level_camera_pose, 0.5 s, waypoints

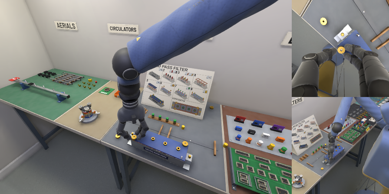R -59 483 390, 0 100 -1, 95 0 32, 21, tips 0 -22 177, 15 21 178, -15 21 178. Camera 577, 0 57 82, 100 0 0
R485621348500600499595500532021t500500500i500500500m500500500

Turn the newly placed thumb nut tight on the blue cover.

R486622347500600500524500597020t500501500i500499500
